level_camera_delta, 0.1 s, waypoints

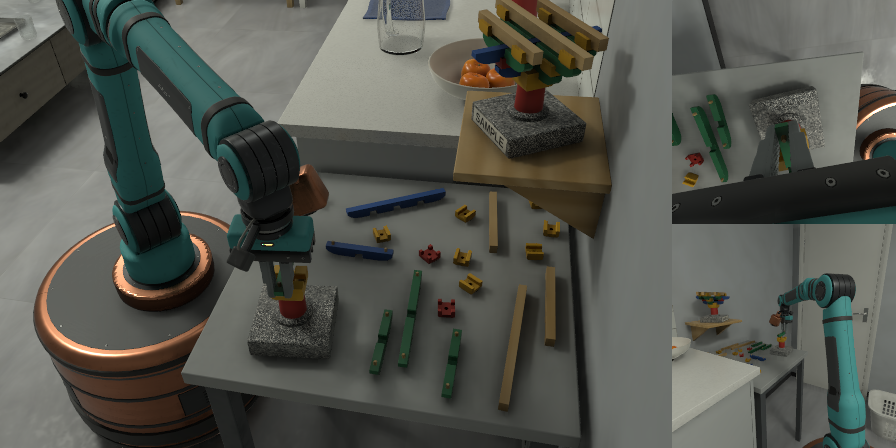R -126 663 660, 0 100 0, -99 0 12, 13. Base. Camera 805, -4 64 77, 100 7 0

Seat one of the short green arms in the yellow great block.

R501517500500500500488
